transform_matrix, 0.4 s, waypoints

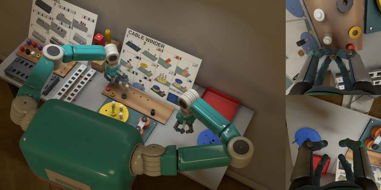R 332 -319 185, -1 -1 -100, 62 79 -1, 39, tips 0 -26 123, 26 0 123, 0 26 123, -26 0 123. L 543 132 49, -1 0 -100, -92 -39 1, 14, tips 0 13 123, 14 0 124, 0 -14 124, -14 0 123. Base. Camera -544 -460 1675, 53 21 -82, 37 -93 1
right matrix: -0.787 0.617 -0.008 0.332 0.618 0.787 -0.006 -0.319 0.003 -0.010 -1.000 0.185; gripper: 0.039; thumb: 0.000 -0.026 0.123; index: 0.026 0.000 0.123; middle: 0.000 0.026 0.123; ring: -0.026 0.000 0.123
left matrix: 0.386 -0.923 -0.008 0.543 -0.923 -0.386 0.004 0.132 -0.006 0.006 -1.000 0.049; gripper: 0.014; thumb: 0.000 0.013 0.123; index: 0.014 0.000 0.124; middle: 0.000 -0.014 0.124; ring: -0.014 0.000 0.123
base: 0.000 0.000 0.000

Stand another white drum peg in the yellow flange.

right matrix: -0.787 0.617 -0.009 0.332 0.618 0.787 -0.006 -0.319 0.003 -0.010 -1.000 0.185; middle: 0.000 0.027 0.123; ring: -0.027 0.000 0.122
left matrix: 0.386 -0.923 -0.008 0.541 -0.923 -0.386 0.004 0.131 -0.006 0.006 -1.000 0.059; gripper: 0.000; thumb: 0.000 0.006 0.119; index: 0.002 0.000 0.117; middle: 0.000 -0.002 0.117; ring: -0.002 0.000 0.117
